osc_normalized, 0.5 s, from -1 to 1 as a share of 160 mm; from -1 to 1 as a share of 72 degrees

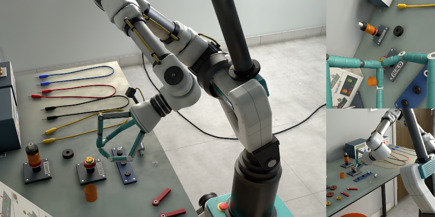R 576 62 62, 86 -3 -51, -51 3 -86, 3, tips 0 -6 166, 9 3 168, -8 3 168. Camera 668 879 766, -27 -77 -57, -94 33 0

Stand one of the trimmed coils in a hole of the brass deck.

[0.193, 0.035, 0.069, -0.061, -0.293, 0.015, 1.00, 0.000, 0.000, 0.000, 0.000, 0.000, 0.000, 0.000, 0.000, 0.000]
